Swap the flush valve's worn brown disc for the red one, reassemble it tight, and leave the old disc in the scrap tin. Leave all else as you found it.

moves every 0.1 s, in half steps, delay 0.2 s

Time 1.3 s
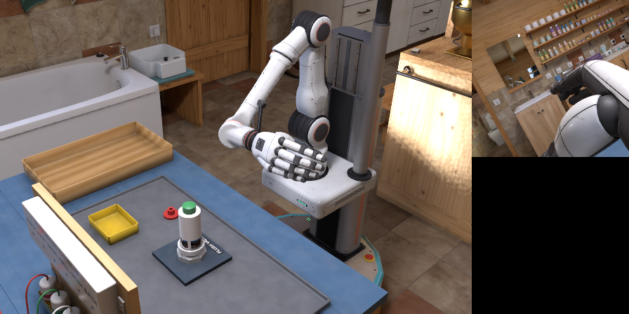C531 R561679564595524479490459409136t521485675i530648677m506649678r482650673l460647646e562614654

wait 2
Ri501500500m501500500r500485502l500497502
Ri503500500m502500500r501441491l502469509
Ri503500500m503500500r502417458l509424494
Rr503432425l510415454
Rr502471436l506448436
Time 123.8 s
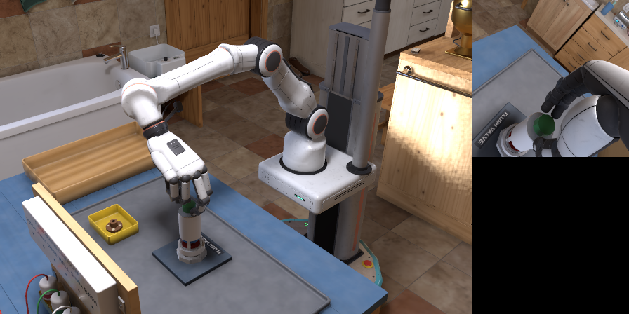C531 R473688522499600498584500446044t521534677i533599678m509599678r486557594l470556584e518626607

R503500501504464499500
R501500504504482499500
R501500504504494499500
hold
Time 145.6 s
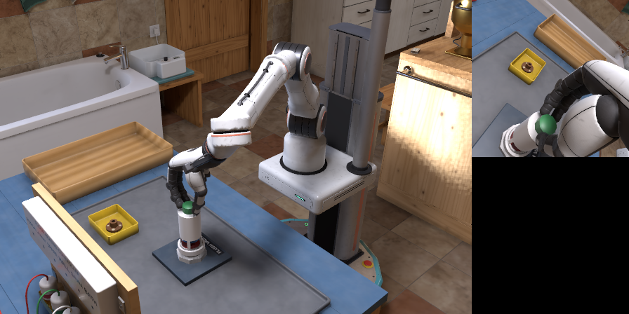C531 R474690522499600499444500583028t520542676i534591677m509592677r485561579l469559572e538625593

R499496504501544497500
R499498504499534498500
R499498503498518501500
hold
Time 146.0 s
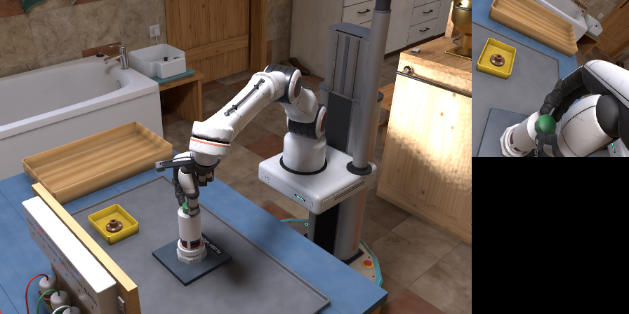C531 R474690522500600499473501596028t521543676i534591677m509592677r485561579l469559572e532636585

hold
R499496503499498498500t501510498i499495499m500495499
R499496503501494497500t500503500i500499500m500498500
R499496504500488500500t500499500i500501500m500501500
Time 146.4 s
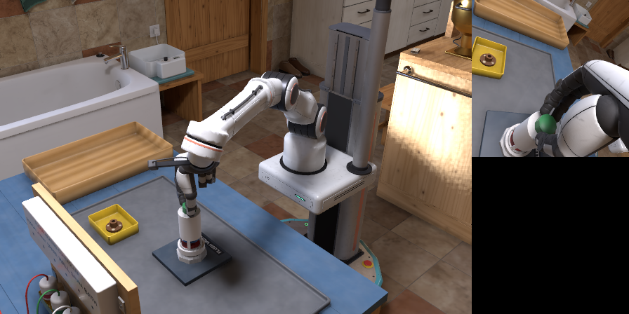C531 R473690522500600499475501597028t521543676i534591677m509592677r485561579l469559572e532637584

R501496504500480500500t500499500i500501500
R501496502500466500500t500499500i500502500m500502500
R501496502500454500500t500499500i500503500m500503500
R501496504498448501500t500495500i500505500m500506500r500499502l500499502
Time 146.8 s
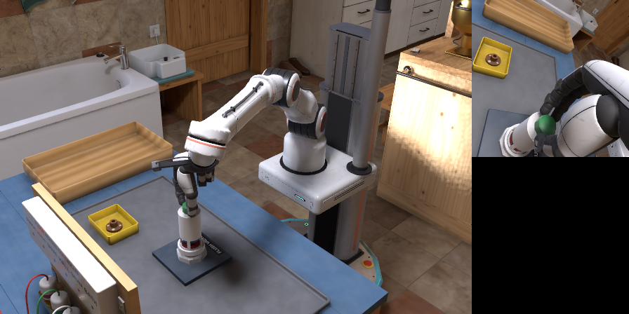C531 R473690522501600500464500593031t521540677i534593678m509593678r485561579l469559572e534632587

R501496504498442501500t500493500r500498506l501497504
R503496501499432503500t500495500i500503500r501495507l501497508
R503496503499424503500t500498500r500498508l501499505
R504496505498420501500l501500503
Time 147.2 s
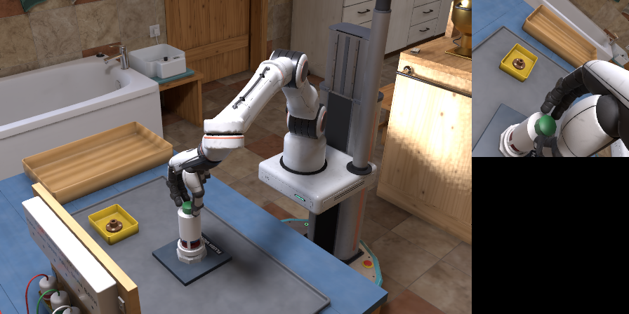C531 R473690522501600500430501571042t521534677i534598678m509599678r486559583l469557576e542620599

R501496504498416501500r500501505l501500502
R499496504498412501500r500500503l500500502
R500496506498408501500r500500503l500500502
R502494506496408499500r500499502l500500502
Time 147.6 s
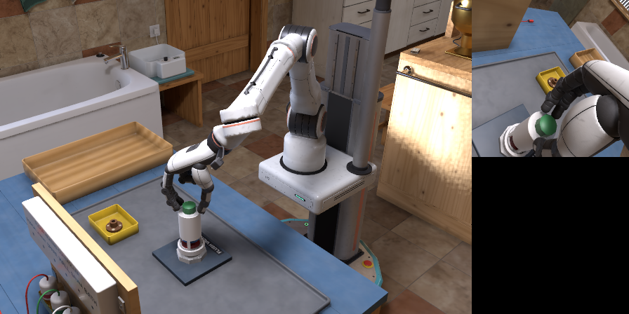C531 R474690522501600501401501517044t521534677i534599678m509599678r486558591l470556581e549609617

R502494506496422499500
R500496506496438501500r500500501l501499502
R500498506496446501500
R497496505498448501500
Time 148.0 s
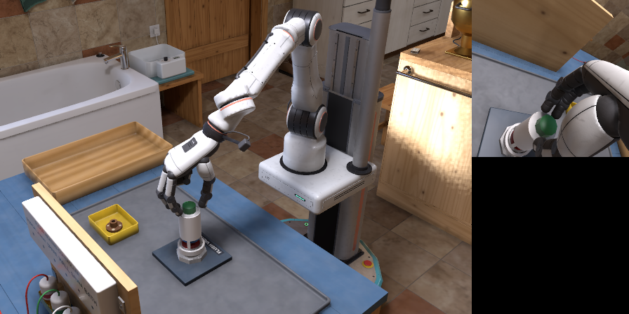C531 R474690522501600501412501452044t521534677i534599678m509599678r486557594l469556584e552604629

R497496505498450501500
R497498505497450499500
R497498505497452499500
R497498503499452498500
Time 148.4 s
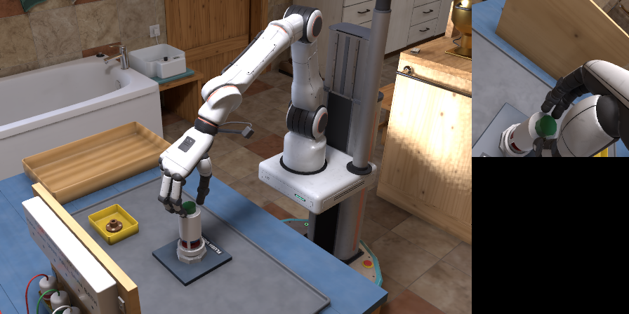C531 R474690523500600500433500426044t521534677i534599678m509599678r486557594l470555584e551604632

R499498504499450498500
R499498504497448499500
R499500503497448499500
R498498501499446498500
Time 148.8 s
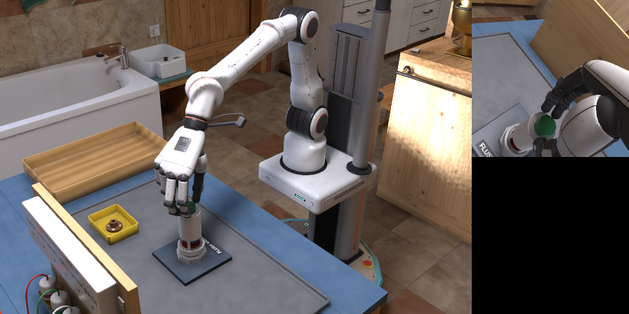C531 R474689523500600500465500406044t521534677i534599678m509599678r486557594l470555584e547605630

R499498503499442498500
R499498504499432498500
R499500504499424498500
R499500503501420497500
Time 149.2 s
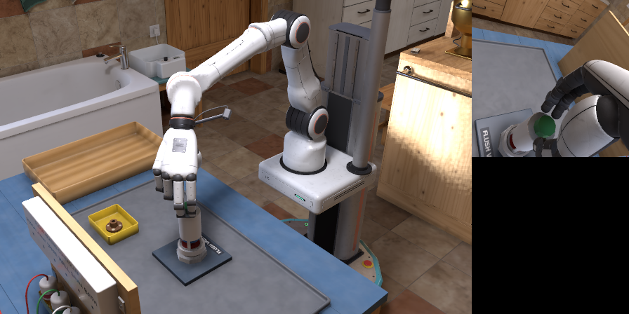C531 R473689523499600500513500401044t521534677i534599678m509599678r486557594l470555585e538608625

R501500502501416497500
R501500502501416497500
R499500503503418497500
R498500501503426497500
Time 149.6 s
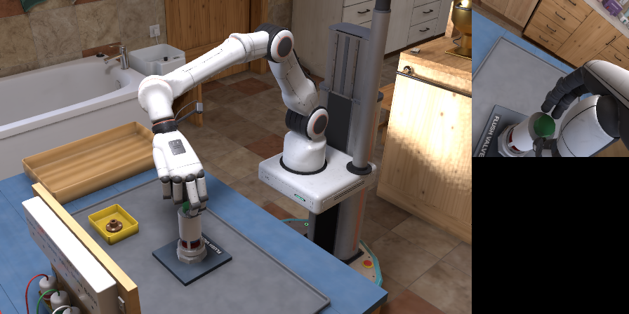C531 R473689523499600499562500421044t521534677i534599678m509599678r486557594l470555585e524619613

R500500500503436497500
R503500501503450497500
R503500503503468497500
R501500504503486497500
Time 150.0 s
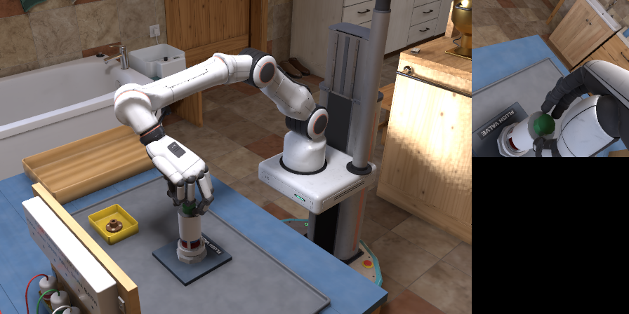C531 R473689522499600498594500466044t521534677i534599678m509599678r486557594l470555585e514633601

R501498504504496499500
hold
R503500501
Rt500505500i500497500m500496500
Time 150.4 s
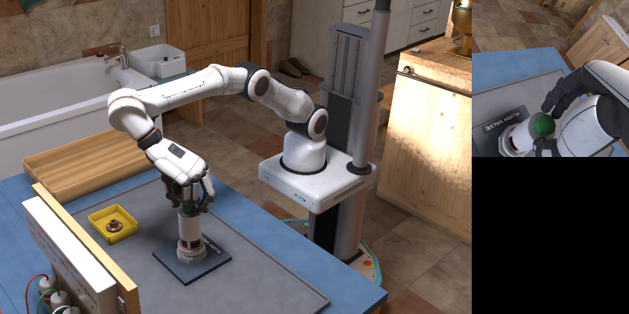C531 R473689523500600500596500473044t521534677i534599678m509599678r486557594l470555585e512637599

R501498502500504500500t500510500i500491500m500490500
R501498504500506500500t500512500i500489500m500488500
R501498504498508501500t500501500i500501500m500499500
R501498502498512501500t501505498i499500499m500499498r500500498l500500499
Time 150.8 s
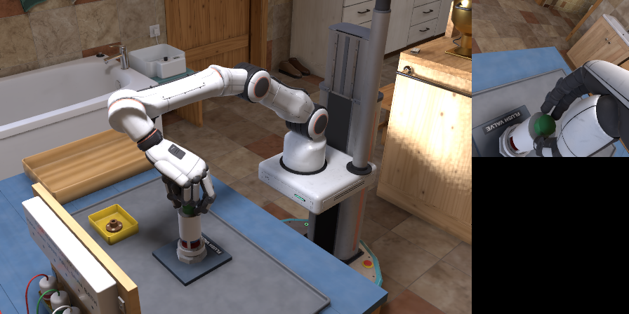C531 R473689522500600500596500471031t521540677i534593678m509592678r486557594l470555585e513636599

R499498503500522500500t502512496i499497498m500496497r500500496l501500496
R501498504500536500500t502516495i499493498m500493497r500500496
R501496504498554501500t502515496r500500496l501501496
R501496504498568501500i499493499m500493498r500500496l501501496
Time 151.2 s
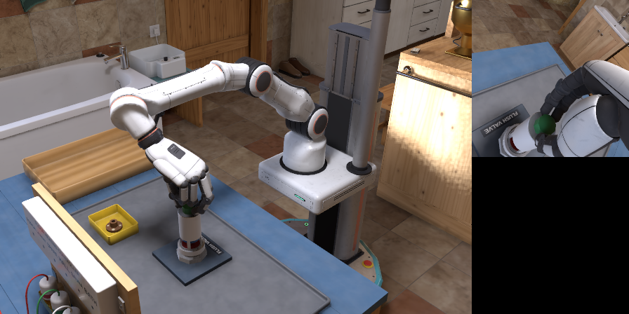C531 R473690522500600501589500455028t521542676i533592677m509592677r486557590l470555581e515630603

R503496503496576501500r500500496
R503496503496582501500r500501496l500501497
R503496503497584503500t502515496r499501496l500501497
R503496503497580503500
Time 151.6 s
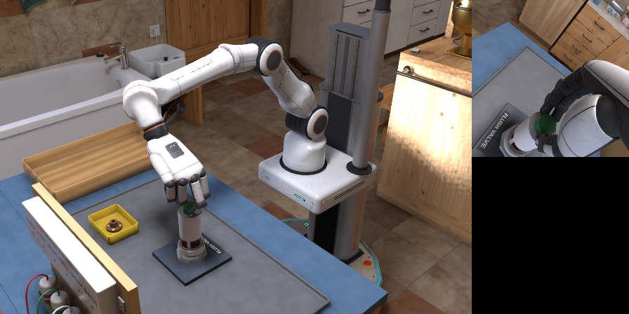C531 R473690523501600501558500419028t521542676i533591678m509591677r486557586l470557577e527616616

R503496503497576503500r499501496l500501497
R503496503497570503500
R503496501499560503500
R503498501499556504500r500502499l500501499
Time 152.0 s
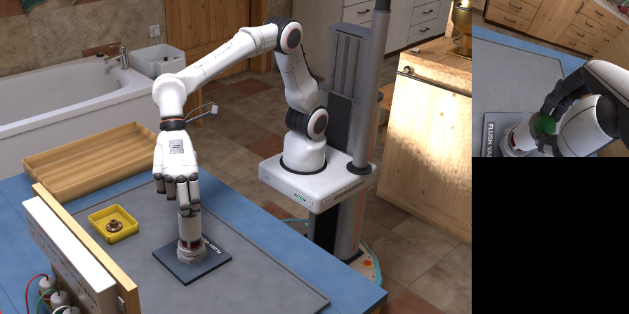C531 R473690523502600500503500400028t521542676i533591678m509591677r486558582l469558574e540607626

R503498501499554504500
R503496501501552502500
R503498501501550502500t503515496r500502499
R503498501501548504500
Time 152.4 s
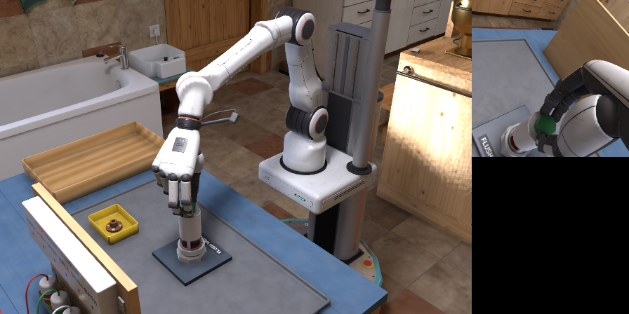C531 R473690523502600500458500409028t521542676i533591678m509591677r486560580l469559572e548605631

R503496501501546504500
R502496499501546502500
R502498499501550502500
R502498499501552502500
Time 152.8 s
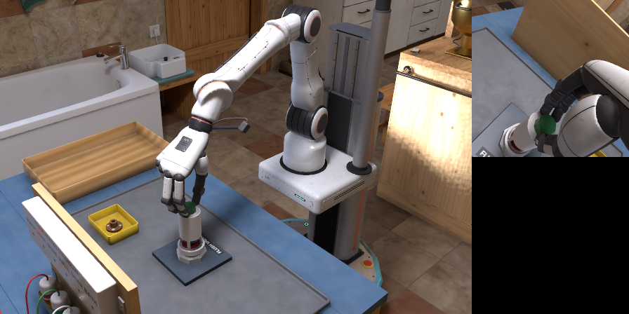C531 R473690523501600499432500427028t521542676i533591678m509591677r486561579l469559572e552604632

R502496499503554501500
R502496499503556501500
R500496500503570501500
R500496500503584501500
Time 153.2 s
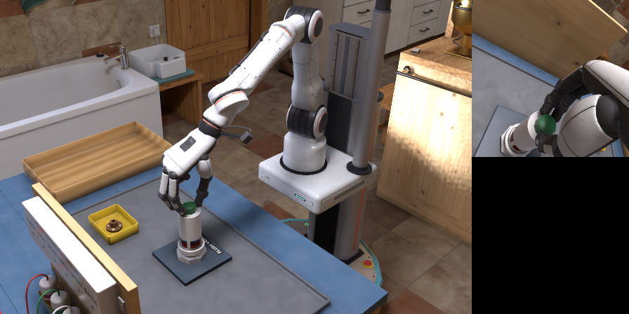C531 R474690523502600499409501459028t521542676i533591678m509591677r486561579l469559572e552605628

R499498498503590501500
R499496498503588501500
R499496498503586501500
R498498501503586501500
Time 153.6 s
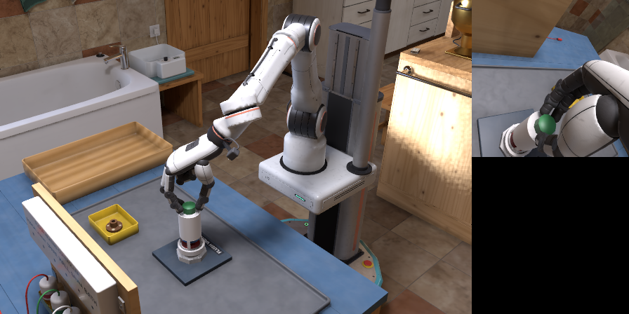C531 R474690523501600498404501526028t520542676i533591678m509591677r486561579l469559572e548610613

R498496501502584499500t507515496i499494498
R498496501501572497500t510515497
R498498501501564497500
R499498503501552497500
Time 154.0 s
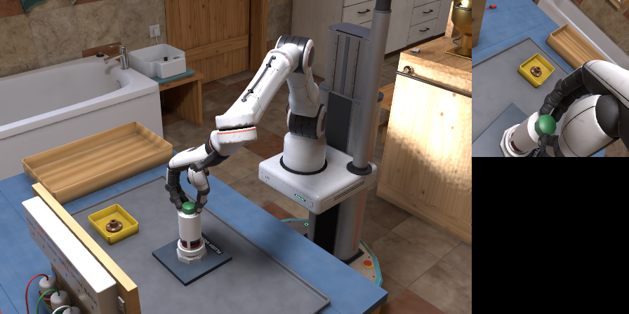C531 R474690522499600498430501572027t517543675i534591678m509592678r486561579l469559572e540622596

R499500503502542499500
R501500504502534499500t507514496m499490496
R501500504501524497500
R501500504499514498500
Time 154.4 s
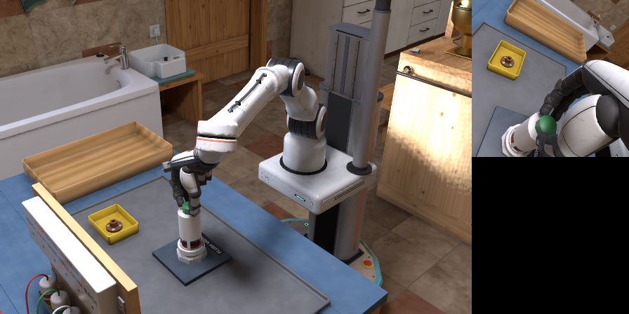C531 R473690522499600499462500592028t520543676i534591677m509593678r486561579l469559572e535632587

hold
hold
R501500504t505513497m499491497
R501500504500500500500t502506499i499497500m500496499
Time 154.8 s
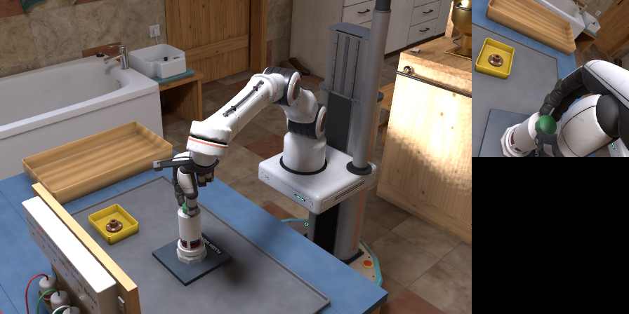C531 R473690522500600499467501594027t522543676i534590677m509593678r486561579l469559572e533634586

R501500504500498500500t500499500i500501500m501500500
Rm500501500
Rt500499500i500502500m500502500
Rt500498500i500502500m500502500
R501498504500498500500t500497500i500503500m500503500
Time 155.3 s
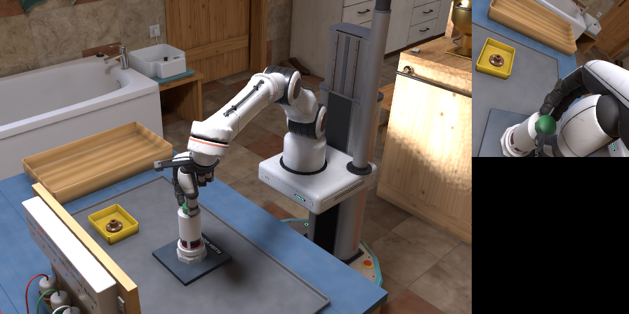C531 R473690522500600499466501594031t521541676i534592677m509594678r486561579l469559572e533634586

R499490504500492500500t500490500i500510500m500508500r500500504l500499502
R499482504500484500500t500485500i500515500m500513500r500499506l501497507
R501468502500472500500t500482500i500518500m500516500r500497510l501498505
R501456504498462501500t500482500i500518500m500517500r500498506l501498508
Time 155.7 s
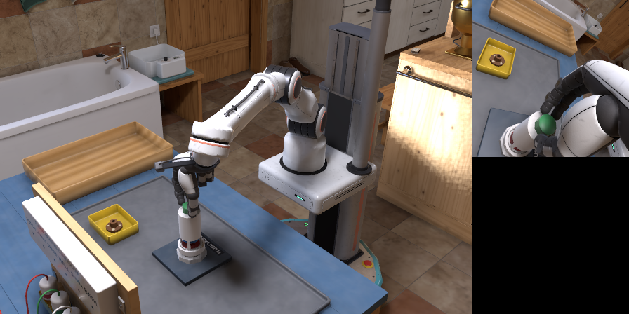C531 R473689522500600499462500593045t521534676i534600678m509601678r486561582l469559574e535632587

R503446508494456508500t500482501i500517501m500517500
R505442509488456515500t500482500i500517500m500517500r500500503l501499505
R510444511482460521500t500482500i500517500m500517500
R510450518477468525500i500511500r500500503
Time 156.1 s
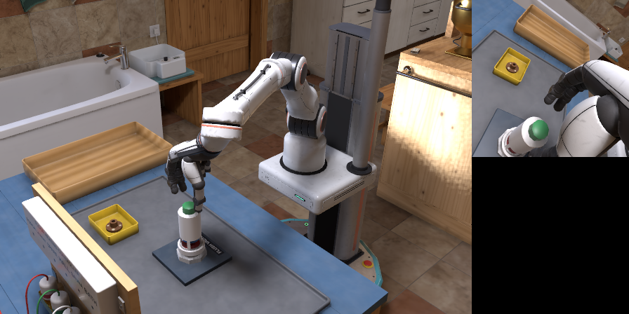C531 R474679523496600495435501576097t521508677i534626678m509626678r486558590l470555583e542619599

R514456523470472525500r500499502
R518460528468476523500
R523464537466480524500
R527470544464482525500
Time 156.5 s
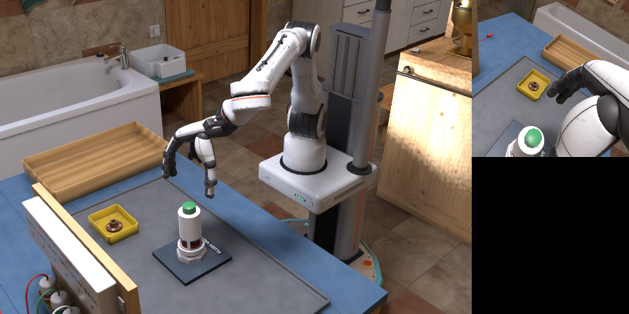C531 R475669525482595474419501559120t521496677i534637678m509637678r486558593l470555584e553606623

R531478549465484522500
R532484553470488516500
R532490551475492513500
R523494539485496507500
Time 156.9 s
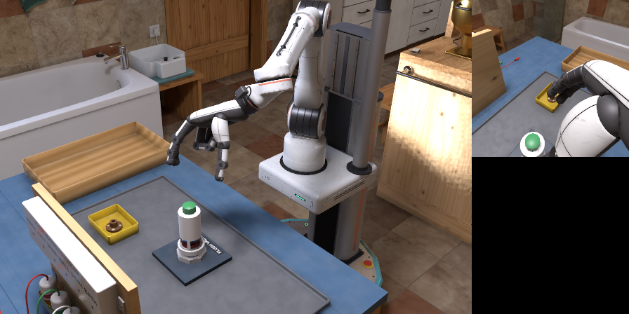C531 R480664532472583451413500549120t521496677i534637678m509637678r486557593l470555584e564602650

R514496523
hold
hold
R498498501500500500500
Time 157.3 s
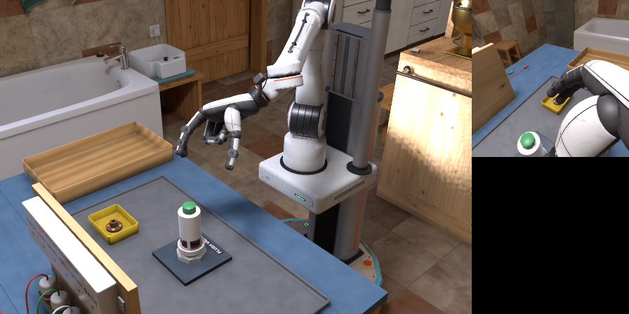C531 R484663539470576443412500547120t521496677i534637678m509637678r486557593l470555584e567602660

R499498503
hold
hold
hold
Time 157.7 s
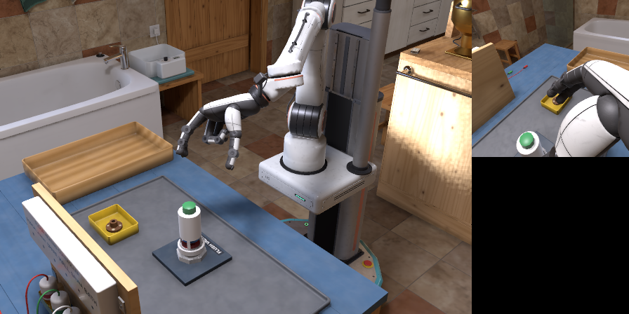C531 R484663539470576443412500547120t521496677i534637678m509637678r486557593l470555584e567602660

hold
hold
hold
hold
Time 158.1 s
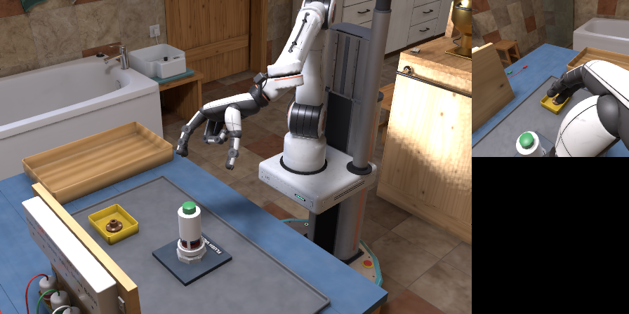C531 R484663539470576443412500547120t521496677i534637678m509637678r486557593l470555584e567602660

hold
hold
hold
hold
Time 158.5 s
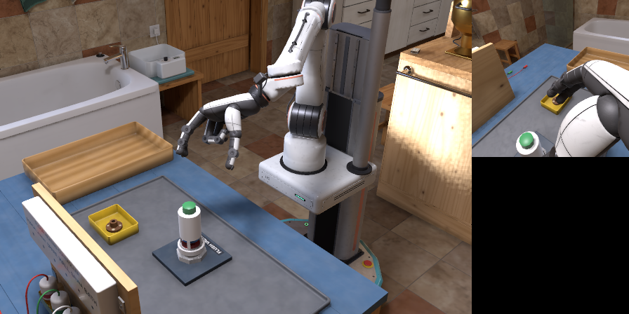C531 R484663539470576443412500547120t521496677i534637678m509637678r486557593l470555584e567602660

done
